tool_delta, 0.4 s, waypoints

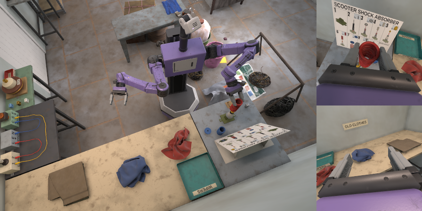R -385 1170 550, -7 10 -99, -100 -4 7, 94. L 451 1123 508, 36 59 -72, -90 0 -44, 51. Base. Camera 1488, -7 91 41, 100 8 0

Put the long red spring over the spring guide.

R500500499 L464467521500500500494 B500500500
